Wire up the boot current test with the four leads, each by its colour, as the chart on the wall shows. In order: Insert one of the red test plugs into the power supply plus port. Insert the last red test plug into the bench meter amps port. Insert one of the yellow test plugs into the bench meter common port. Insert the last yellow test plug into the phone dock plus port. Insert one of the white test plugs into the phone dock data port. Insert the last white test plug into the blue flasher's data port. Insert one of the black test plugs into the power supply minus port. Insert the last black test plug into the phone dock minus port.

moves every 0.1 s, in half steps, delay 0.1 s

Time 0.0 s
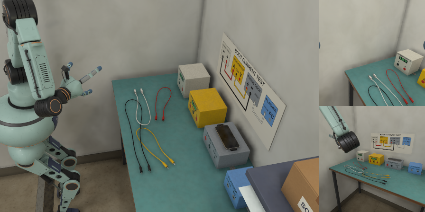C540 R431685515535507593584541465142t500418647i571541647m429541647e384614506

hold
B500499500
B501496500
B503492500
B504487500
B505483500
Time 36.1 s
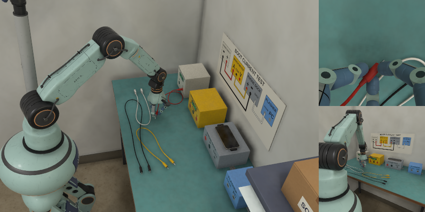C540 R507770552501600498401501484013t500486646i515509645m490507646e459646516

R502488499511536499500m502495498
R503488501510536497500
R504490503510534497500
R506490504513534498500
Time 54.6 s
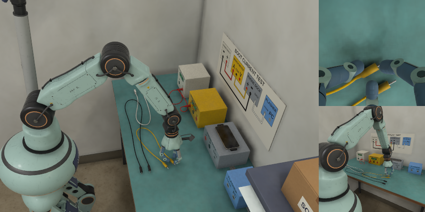C540 R528775477508599490460494408025t500479647i518510646m482511646e470643480

R497510504
R499510503
hold
R498504501i499500501
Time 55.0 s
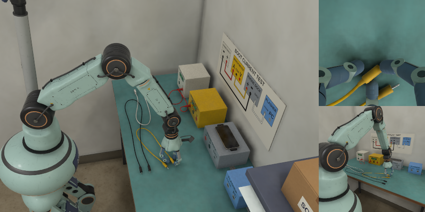C540 R528777478508599490460494409026t500479646i518510646m482511646e471645480

Rm501499500
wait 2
R498508501t500505500i495497500m504498500
R498510501m504498500
Rt500505500m504498500
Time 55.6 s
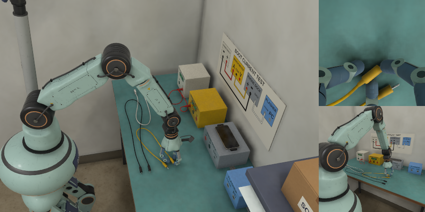C540 R528777478508599490460494409024t500480647i518511647m483510646e471645480

Rt500505500i495496499m504497500
Ri494496499m504497500
Rm500500499
Rt500500499m499500499
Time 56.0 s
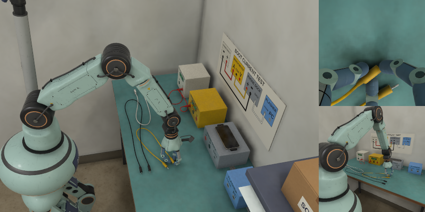C540 R528777477509599489460494409016t500486647i517510647m487508647e471645480

hold
R496510502i494496499
R495498503t500503499i495497497m504498498
R496482505503498501500t500506498i491494496m508496497
R500458509508492494500t500506498m508495496
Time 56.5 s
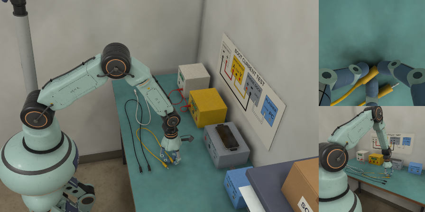C540 R527776478508599489460494408014t500487646i514508646m486508646e471644480

R500444518511486486500
R500454536511478481500t500503499i501501501m504496498
R503470555510472479500t500504498
R505482567507470478500m503495498
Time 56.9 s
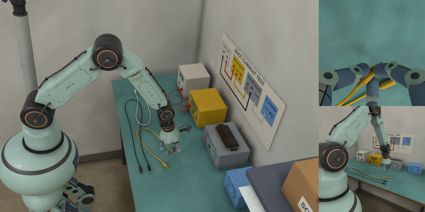C540 R528766484520598499473504404010t500488646i511506645m488508646e464636480

R506488569503470479500i501501500m504494497
R504494570503470479500m503494497
R503496572503470479500
R505498572500470478500m504494497
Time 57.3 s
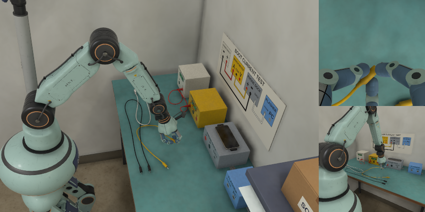C540 R529764499535593508497509400011t500488646i512507645m487508646e461632485

R504500574499470476500
R506500578499472476500
R504500579500472478500
R505502576499472476500
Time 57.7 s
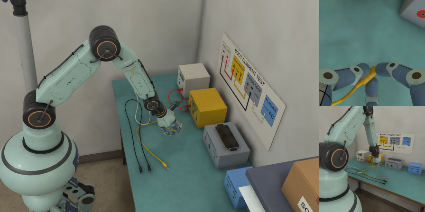C540 R531763516549586516520507402011t500488646i512507645m487507646e460633491

R507502575498472474500
R506504573494474474500
R507506571491478473500t500506497m505494497
R510506569487480471500t500505498m504495498
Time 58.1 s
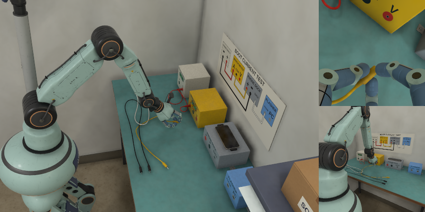C540 R533763533560576524540497408011t500488646i512507645m487507646e461637499

R511506566485480471500m505494497
R512510563485482471500
R517514561483486471500m505495497
R527522549480492470500m505494497
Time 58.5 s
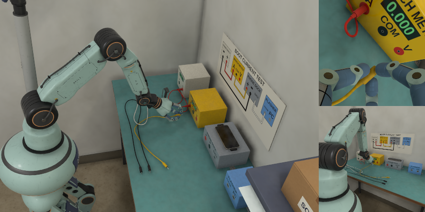C540 R536765547572564525550477416011t500488646i512507645m487507646e462644509

R534528532482496473500t500505497i500499500m506494496
R530526519486498480500t500506497m507493496
R522518509492500488500i499499500
R511510504t500505497i500499500m505494496
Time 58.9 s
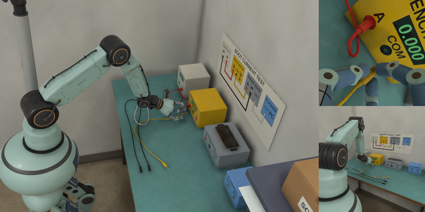C540 R543770554582554520547459422011t500488646i512507645m487507646e464656518

Rt500504498i501500500m504495497
hold
hold
R511502504i497498498m505495497
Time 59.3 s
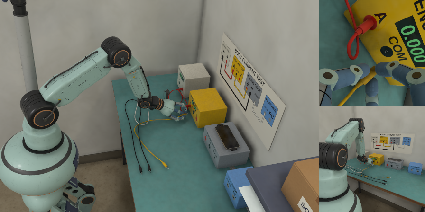C540 R544771554582553520546458422011t500488646i512507645m487507646e465658519

R522504507t500503499i499499500m503497499
R524504508
R522504507i499500500m504496498
R516502505m504498498
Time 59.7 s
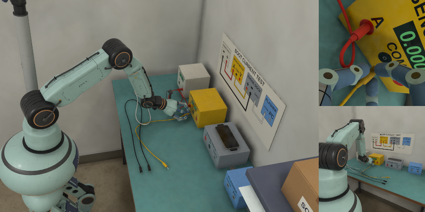C540 R548771555582553520546458422011t500488646i511506645m487508646e466660518

R513500503
R507496501
R504492500
R503488501m504496498
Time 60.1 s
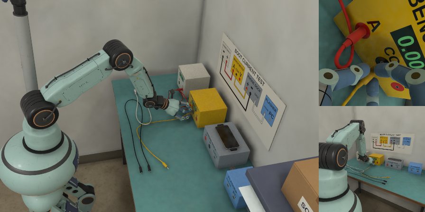C540 R550771556582553520546458422010t500488646i511506645m487509646e466661518

R502488499m503497498
R502488499
R503490501
R503494501m504496498
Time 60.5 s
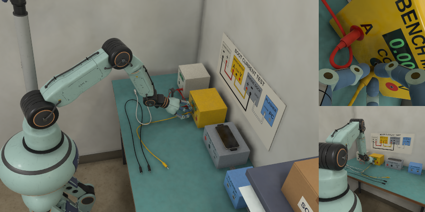C540 R550769556582553520546458422010t500488646i511506645m487509646e466659518

Rm503497499
hold
R500500500m504496498
Rt500504498i498499499m505496497
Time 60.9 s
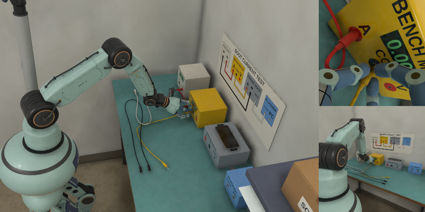C540 R550768556582553520546458422010t500488646i511506645m487509646e466659517

Rm506495497
Ri498499499
hold
R503500501
hold
R505500502t500505498i499499500m506495497
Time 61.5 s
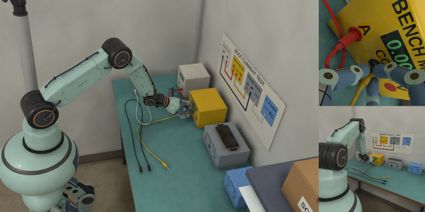C540 R551768556582553520546458422008t500488646i509505644m488508646e466659518

R508500503t500506498i497498499m508494496
R510500502t500507497i496497498m509493495
R510500502t500508496i495497497m510492494
R508500503t500509495i495497497m511491493
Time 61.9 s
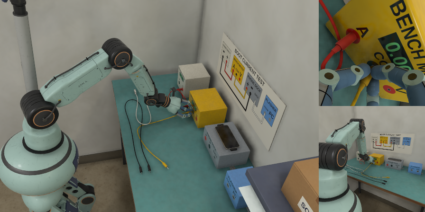C540 R552768556582553520546458422005t500489646i506503642m489508646e466659517

Rt500510495i495497497m512490492
Rm511490493
Ri497498498
hold
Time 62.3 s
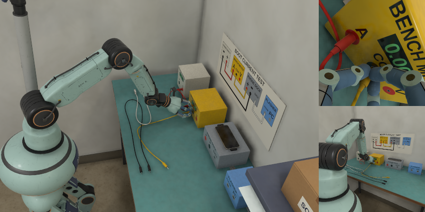C540 R552768557582553520546458422002t500490645i503502641m491509645e466659517

Rt500507496i498499498m507492495
R503502501t500503499i499500500m502497499
R502502499t500499500i501501500m499501500
R500500500t500497500i503502500m497501500
Rt500496500i504502500m496502500
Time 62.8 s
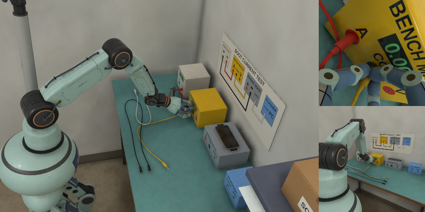C540 R552768556582553520546458422004t500488646i504503641m490510645e466660517

R499500498
Rt500498500
R497500499502500495500t500497501i505503503m499499501
R496504500503500487500t500497501i507504504m498499501
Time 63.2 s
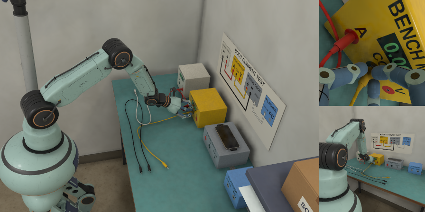C540 R552768556583553520546458422012t500485646i507504641m486511645e466659517

R495510498503500480500t500497501i507504504m498499501
R494510496505500475500t500498500i505503502
R494510496506500472500i504502501
R492510497506500472500t500499500i502501501m499500500
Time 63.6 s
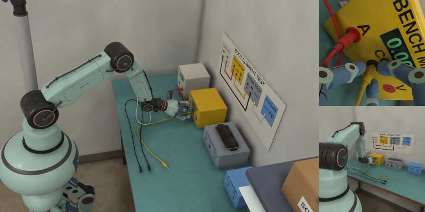C540 R551769556590538522539454420020t500481646i515509646m484510646e467665519

R493510499505500479500
R496506500503500485500t500499500i501500501
hold
R500502500
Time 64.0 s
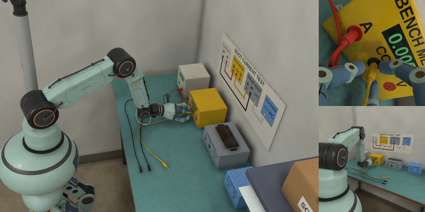C540 R550770556594525523533452419022t500481646i517510647m484510646e469673522

hold
hold
Rt500504500i495497500m504497500
R500502500
Rt500504500i495497499
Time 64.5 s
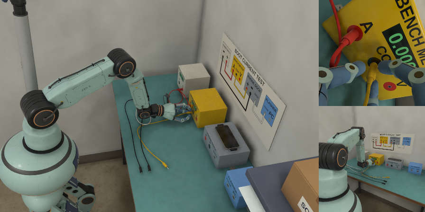C540 R550770556594524523532452419018t500483646i515508647m485509647e469673522

Rt500504500i495497499m504497500
Rt500504500i495498500m504498500
Rt500504500i496498500m504498500
R503500501t500501500i498499499m502499499
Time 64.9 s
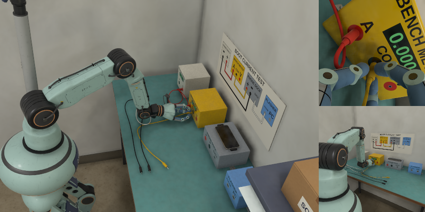C540 R550771556594524523532452419010t500487647i511506647m488506647e469674522

R508502503t500510495i487492492m514492492
R513502503t500519489i476486483m525486483
R518500504t500524485i470483476m531483476
R521500505i471484477
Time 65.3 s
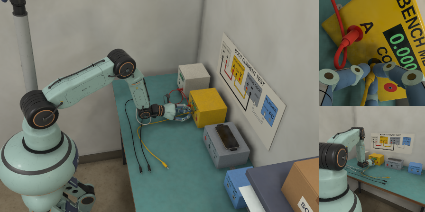C540 R551771556594524523532451419006t500489646i509505646m490505646e469674522

R522502504
R520502503
R521502505
hold
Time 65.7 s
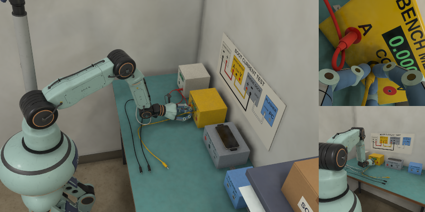C540 R552770556594524523533451419005t500489646i508505645m490505646e469675521

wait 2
R514502502
R507502501
R502502499
R497502499
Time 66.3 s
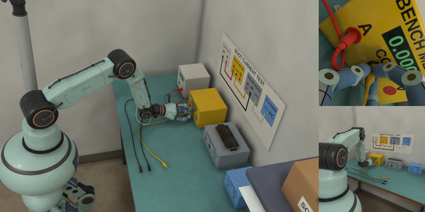C540 R552770556594524523532451419005t500489646i508505645m490505646e469674522

R497502499
R497502499
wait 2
R499502498t500520488i474485480m527485480
R500502500t500509494i487493490m514492490
R500502500t500495500i503502499m498501499
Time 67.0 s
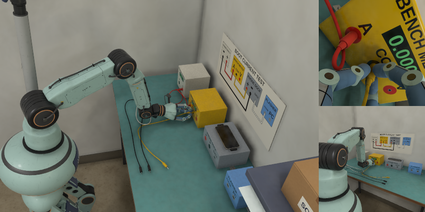C540 R552770556594524523532451419005t500489646i509505646m490505646e469674522

Rt500491501i509505501m492505500
Rt500490501i509506501m491505500
Rt500492501i508505501m493505501
Rt500495501i503502501m497502501
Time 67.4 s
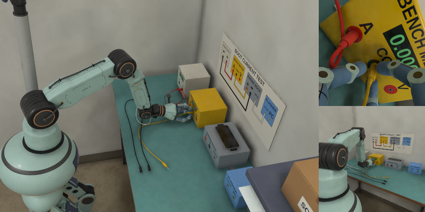C540 R552771556594524523532451419020t500481646i516509646m484509646e469674522

Ri500500501
Ri499499500m501499500
R490498498
R477494494t500500499
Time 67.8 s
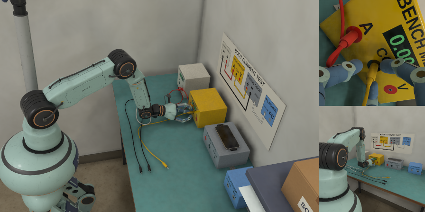C540 R551771556594524523532451419027t500477647i518510647m482510647e469674522

R464480491505498504500t500501500
R455464487510496511500t500502500
R458460474521494523500t500502500
R467466461531494538500
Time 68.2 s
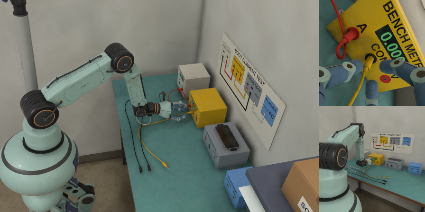C540 R543765554592529527537458417026t500478647i518510647m482510647e467666521

R472474445534498545500t500501500
R474484435531502547500
R475492430529508548500
R475496425526512552500
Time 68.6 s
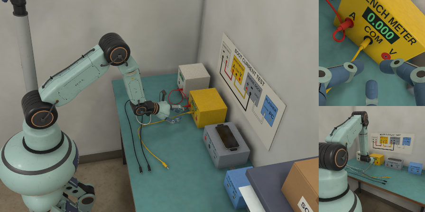C540 R536761542579550536545493411025t500479647i518510647m482510646e465648507

R474496421522516552500
R473498417516520550500
R473500413510526551500
R472502409503530550500
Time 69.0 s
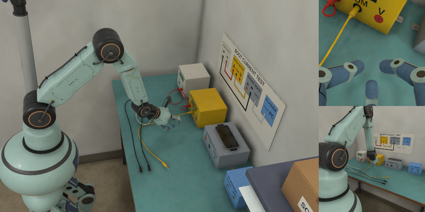C540 R529761524561571536529522407025t500479647i518510647m482510646e463637493

R469502408493534544500
R469504408485536537500
R470506410479538533500
R472508409476540532500
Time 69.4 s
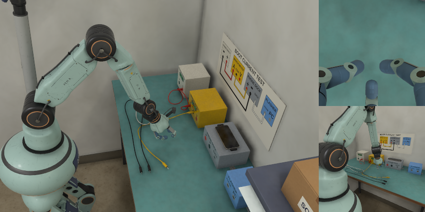C540 R522762503543589517497521402025t500479647i518510647m482510646e458630485

R471510412473540531500
R473512417472540528500
R483520435472532521500
R486528455474524515500
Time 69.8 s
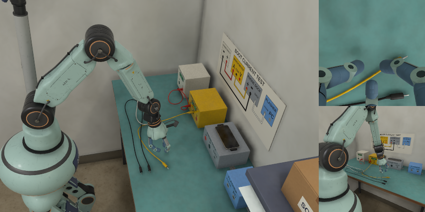C540 R515765483524596489466498406025t500479647i518510647m482510646e457629483

R493530477482514509500
R499526494
R500516500
hold
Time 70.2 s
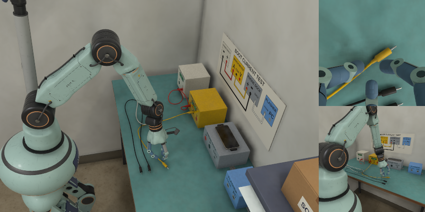C540 R514771478517596478459486410025t500479647i518510647m482510646e462634485

hold
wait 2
R506500495503500505500
R512500485508500507500
R523502470514500511500
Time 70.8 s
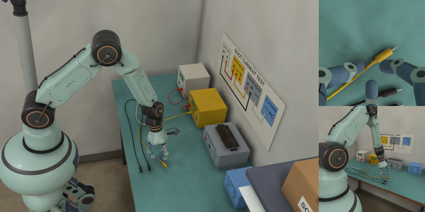C540 R514771478516596478459486410025t500479647i518510647m482510646e463635484

R528504463517500512500
R522514473513500509500
R512520487507500505500
R504518498
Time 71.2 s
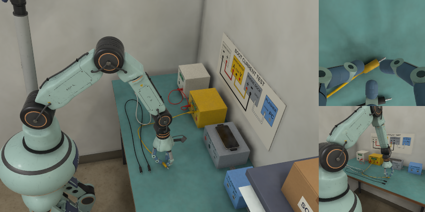C540 R519773472509599489459493409025t500479647i518510647m482510646e467638477

R501514502
R498512501
R498508501
R498504501
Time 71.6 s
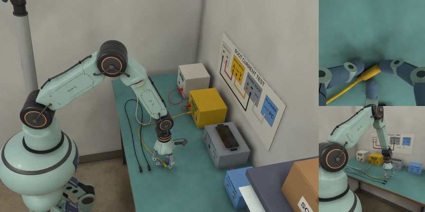C540 R519776472507599490460493409025t500479647i518510647m482510646e469640477

Ri499500500
R498502501
hold
Rt500502500m501500500
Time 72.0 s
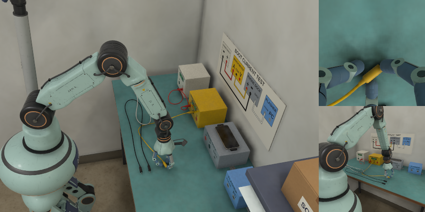C540 R519777472508599489460493409026t500479647i519511647m482510646e469641477

R500504500t500505500i499500500m504498500
R498508501t500505500
R498508501t500506500m504498500
R498508501m504497500
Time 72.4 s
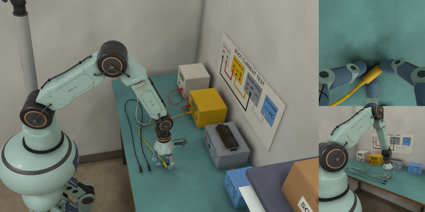C540 R519777472508599489460493409021t500484647i519511647m485509647e469641477

Rt500501499i498499499m502499499
hold
hold
hold
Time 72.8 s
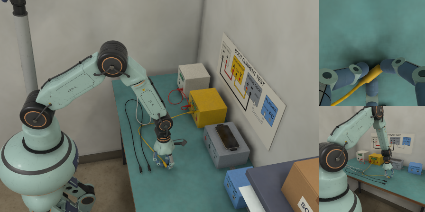C540 R519777472508599489460493409018t500486646i520511646m487508646e469641477

hold
R499494503t500503499i494497499m505497498
R499480503502498499500t500505498i492496498m506496497
R500464500503490492500m506496497
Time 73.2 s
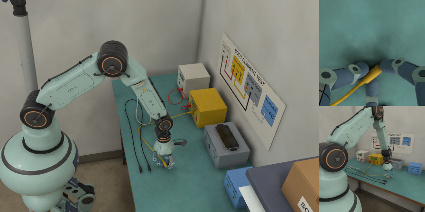C540 R519776472508599489460493409017t500486646i519510646m487508646e469640477

R500454500503482485500t500503499i498499499m504498498
R506456508503478480500i501501501m504497498
R516466519503474480500
R523476527503472479500i500501500m503496498
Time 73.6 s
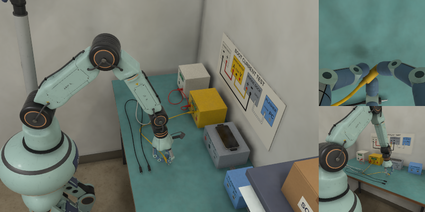C540 R520768473519598493470499405013t500487646i515508645m488508646e462633476

R524484530503472479500
R525490532501472479500
R525494532498472479500
R526498534498472479500
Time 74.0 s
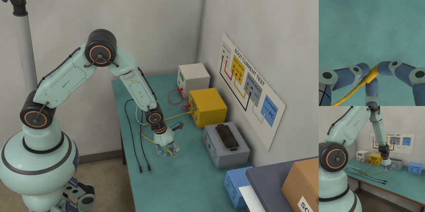C540 R526764479535594500491503400013t500487646i515508645m488507646e460630477

R529500535498472479500
R529500535497472477500
R527502536495474478500
R527504536495474478500
